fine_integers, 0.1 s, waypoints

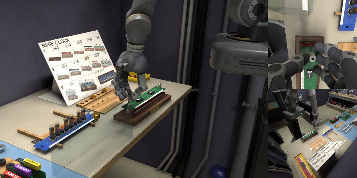R 450 106 119, 11 -2 -99, 96 -25 11, 13, tips 0 -18 176, 30 12 177, 0 17 178, -30 13 177. Base. Camera 135 1078 541, 27 -89 -36, -95 -30 3
44987,10563,11927,24187,18707,1064,1265,0,-1849,17561,3034,1238,17732,0,1746,17831,-3034,1261,17738,0,0,0

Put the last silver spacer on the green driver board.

44857,10312,11727,24185,18749,906,0,0,-1653,17481,3034,1296,17737,0,1351,17719,-3034,1325,17730,3,0,8
